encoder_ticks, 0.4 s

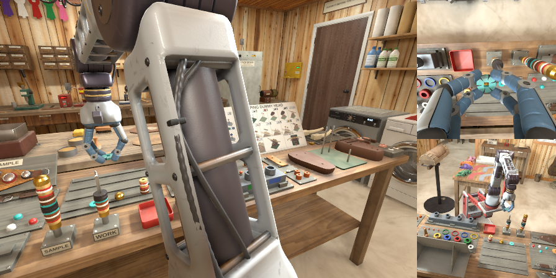R joints 19 14 88 1 78 -76, 799 -166 246, 0 1 -100, 55 83 1, 13, tips 19 -15 146, 18 14 146, -18 14 146, -18 -14 146. Torso joints 313. Base. Camera 291 112 468, 51 -80 -33, -84 -54 0
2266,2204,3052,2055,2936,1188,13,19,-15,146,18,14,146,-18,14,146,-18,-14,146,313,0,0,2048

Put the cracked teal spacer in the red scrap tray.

2376,2202,3147,2050,2847,1072,0,18,-12,145,18,9,144,-18,9,144,-18,-9,144,313,0,0,2048
